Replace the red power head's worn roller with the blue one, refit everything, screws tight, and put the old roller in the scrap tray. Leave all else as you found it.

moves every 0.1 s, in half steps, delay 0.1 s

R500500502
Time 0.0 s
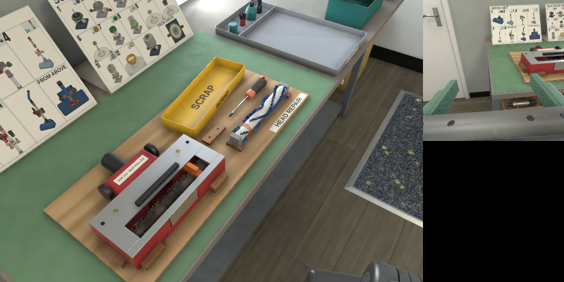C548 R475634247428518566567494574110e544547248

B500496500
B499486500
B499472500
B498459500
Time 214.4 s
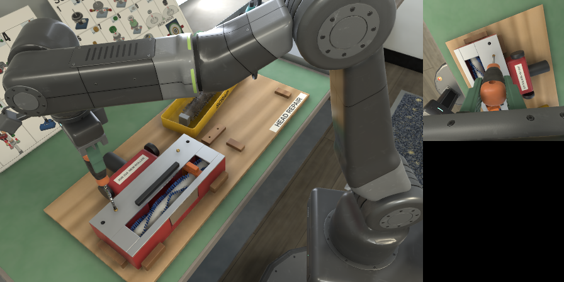C548 R439624351500600500447500585031e530547341

R502508500500524500500
hold
hold
R502498500500496500500
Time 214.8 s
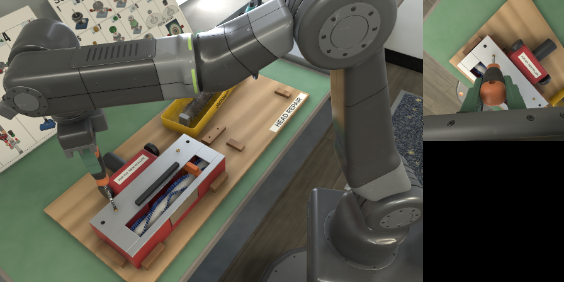C548 R439624351500600500474500597031e530547341

R502490500500482500500
R502488500500444500500
R504494500500406500500
R504498502500388500500
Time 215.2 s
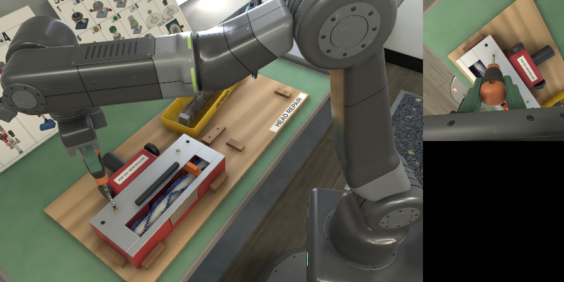C548 R439623351500600500455500589031e530547341

R502498502500384500500
R500498502500384500500
R502498500500384500500
R502498500500384500500
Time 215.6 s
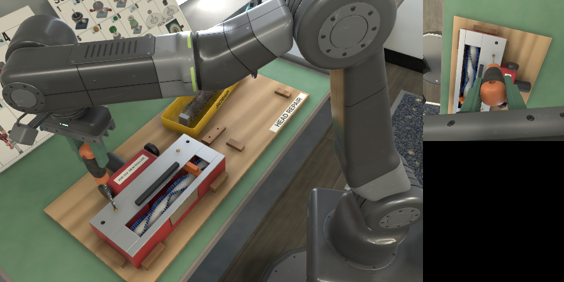C548 R439623351500600500403500525031e530547341

R502498500500382500500
R500498502500382500500
R500498502500384500500
R502500500500384500500
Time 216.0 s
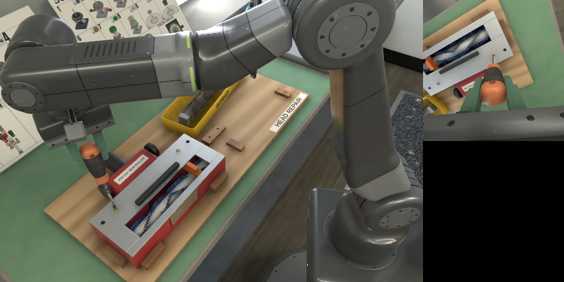C548 R439622351500600500420500441031e530547341

R502500498500384500500
R502498498500384500500
R500498500500384500500
R502498500500384502500
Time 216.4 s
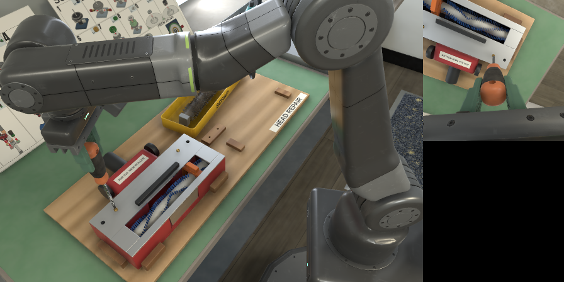C548 R439623351500600500494500400031e529548341

R502498498500382502500
R504498498502382500500
R502498500502384500500
R502498500500384500500
